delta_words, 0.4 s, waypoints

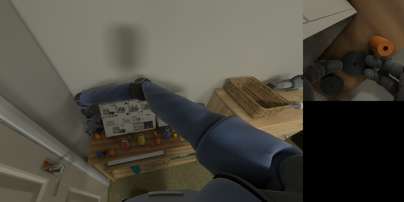R -448 870 507, -1 100 -1, -62 -1 -78, 43, tips 0 -33 159, 15 32 160, -15 32 161. Base. Camera 881, 0 71 70, 100 0 0

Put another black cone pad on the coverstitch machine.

R up 17 close 15t500508497i500495498m500494497 B500500500
